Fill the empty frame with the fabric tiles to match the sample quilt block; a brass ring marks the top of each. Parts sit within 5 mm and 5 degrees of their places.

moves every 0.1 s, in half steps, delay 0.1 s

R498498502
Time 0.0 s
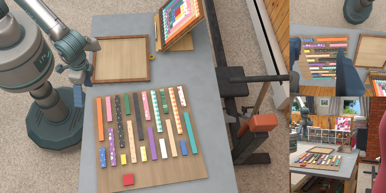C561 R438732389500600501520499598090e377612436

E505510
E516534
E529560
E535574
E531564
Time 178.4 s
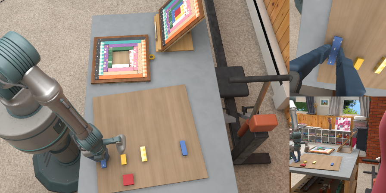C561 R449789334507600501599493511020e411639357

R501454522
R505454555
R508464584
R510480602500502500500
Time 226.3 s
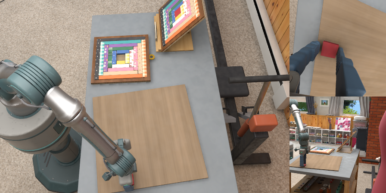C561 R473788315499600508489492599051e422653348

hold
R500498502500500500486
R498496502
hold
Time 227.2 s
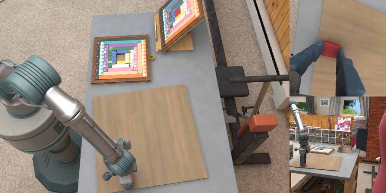C561 R473787315499600508489492599042e422652349

R494454572
R493466596500502500500
R492482606500502500500
R490494610
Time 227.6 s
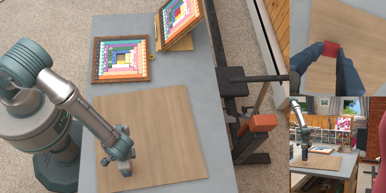C561 R473778328499600507490493599042e418643358

R492496612502502500500
R492498614
R490498614502502500500
R491498612
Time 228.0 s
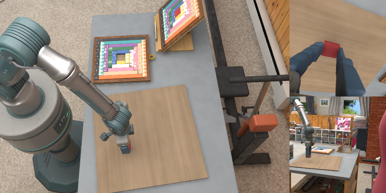C561 R471777351499600507491493599042e416638370

R491496612502502498500
R492498612
R490498612502502500500
R490498612502504500500
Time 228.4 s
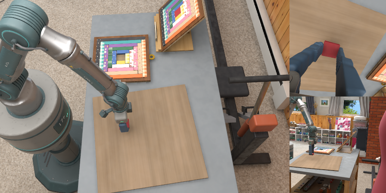C561 R469777375500600507492493599042e415635382

R493498612
R492498612
R491498610502502500500
R491498610
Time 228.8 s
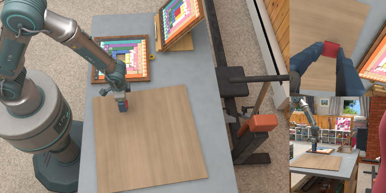C561 R468777399500600506494494600042e414634394

R491498612502502500500
R494498612
R494498610504502500500
R492498610504504500500
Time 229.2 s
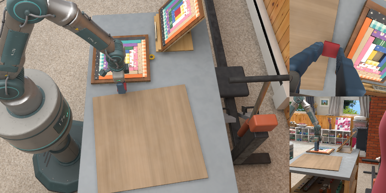C561 R466777426499600506496494600042e414634409

R491496610
R490498610
R492498610502502498500
R493498608
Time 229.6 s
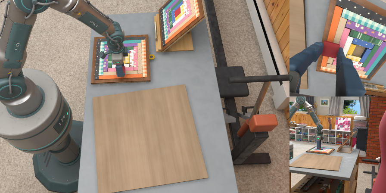C561 R464777446499600506497494600042e413636418

R491498602502502500500
R492500588
R495506568
R497512542
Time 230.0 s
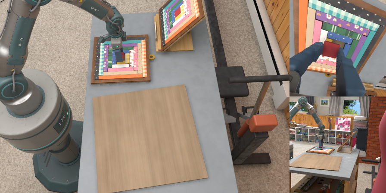C561 R463777468500600506499494600042e412640429

R498514520
R498508504
hold
R498498498
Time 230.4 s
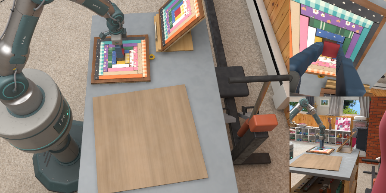C561 R463780474500600507499493600042e413642433

hold
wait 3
R498498496
hold
hold
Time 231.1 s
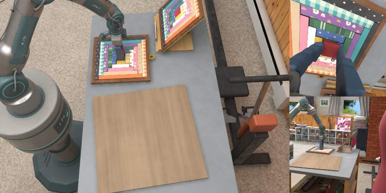C561 R463781473500600507499493600042e414643433

hold
R498508490
R500520484502502500500
R500522486
R498516494
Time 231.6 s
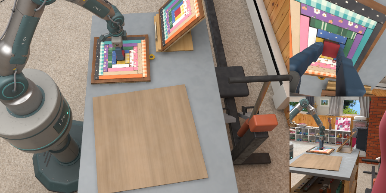C561 R463783472500600507499493600042e415643433

R496510500
R496506500500500500510
R498500498500500500506
hold
